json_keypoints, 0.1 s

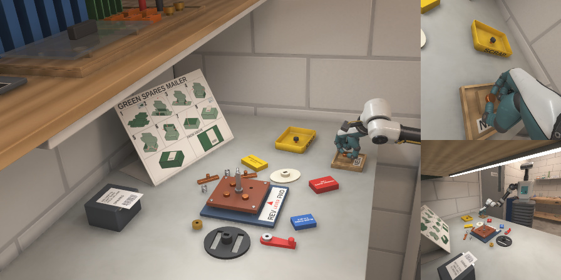R 433 -485 882, 0 0 -100, 55 -84 0, 7, tips 17 31 106, 18 62 107, 6 44 73, -10 40 65, -21 39 59. Base. Camera 625 840 1620, 18 -88 -45, -98 -16 -8
{"arm": {"points": [433.0, -485.6, 1001.6, 425.2, -473.9, 881.7, 440.3, -496.8, 881.6], "thumb": [17.3, 30.6, 105.8], "index": [17.9, 62.2, 107.4], "middle": [6.4, 43.8, 73.1], "ring": [-9.7, 40.0, 64.9], "little": [-21.2, 39.0, 58.9]}, "base": [0.0, 0.0, 0.000]}

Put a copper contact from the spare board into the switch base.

{"arm": {"points": [433.0, -485.5, 1001.5, 426.2, -475.3, 881.5, 439.2, -495.2, 881.5], "thumb": [18.1, 33.3, 104.5], "index": [18.8, 58.5, 105.9], "middle": [6.3, 43.8, 70.9], "ring": [-9.7, 40.0, 62.6], "little": [-20.1, 39.0, 56.7]}, "base": [0.2, 0.0, 0.000]}
